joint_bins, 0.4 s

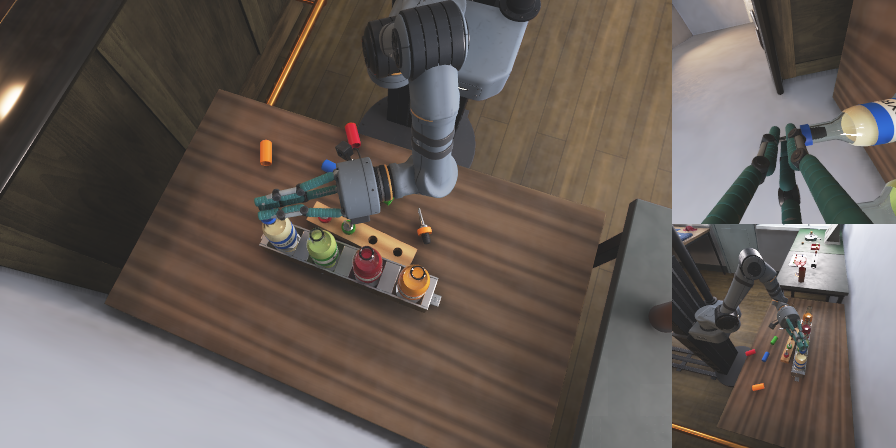R joints 14 -46 32 131 -124 109 5, 611 -133 253, 53 -85 -1, -45 -27 -85, 12. Torso joints 622. Camera 784 140 984, -25 -19 -95, -38 92 -8

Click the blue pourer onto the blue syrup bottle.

128 128 133 128 127 130 132 55 128
